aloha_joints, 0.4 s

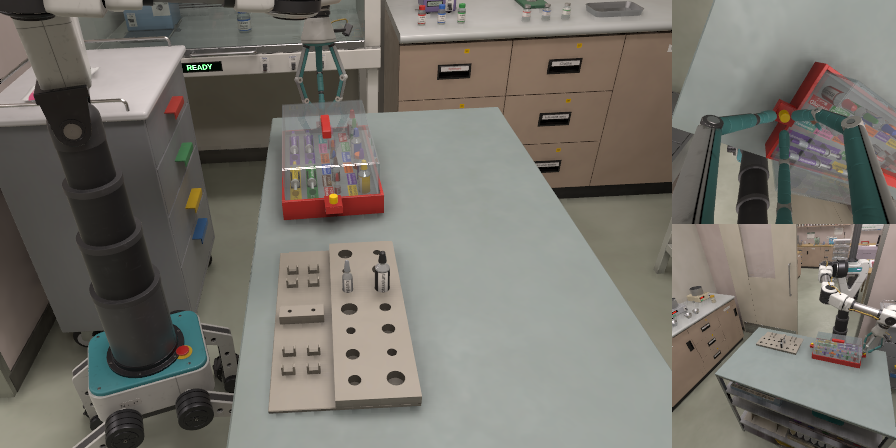R joints 83 9 -95 69 -97 94 -14, 532 34 83, -6 -20 -98, -27 -94 21, 24, tips 0 -19 200, 16 9 199, -16 10 200. Torso joints 464. Base. Camera 151 -1183 629, 26 78 -57, 94 -34 -4
[1.453, 0.153, -1.656, 1.200, -1.695, 1.638, -0.236, 0.14, 0.000, -0.019, 0.200, 0.016, 0.009, 0.199, -0.016, 0.010, 0.200, 0.464, 0.000, 0.000, 0.000]

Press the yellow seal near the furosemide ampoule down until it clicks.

[1.451, 0.153, -1.660, 1.201, -1.699, 1.636, -0.237, 0.05, 0.000, -0.010, 0.200, 0.010, 0.006, 0.199, -0.008, 0.005, 0.200, 0.464, 0.000, 0.000, 0.000]
